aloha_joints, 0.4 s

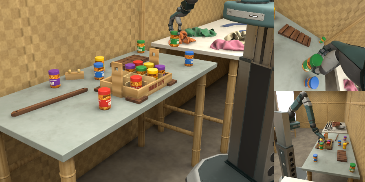R joints 85 43 122 -22 0, 120 -498 218, 0 -1 -100, 10 -100 1, 47, tips 15 15 124, 21 78 126, 4 78 126. Torso joints 829. Base. Camera 1158 1019 572, -43 -83 -37, -89 46 -1
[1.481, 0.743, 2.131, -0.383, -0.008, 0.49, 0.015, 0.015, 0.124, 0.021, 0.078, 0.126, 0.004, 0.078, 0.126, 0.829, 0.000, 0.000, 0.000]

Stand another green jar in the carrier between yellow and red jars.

[1.295, 0.594, 2.294, -0.393, -0.003, 0.33, 0.016, 0.028, 0.123, 0.021, 0.070, 0.125, 0.004, 0.074, 0.125, 0.829, 0.000, 0.000, 0.000]
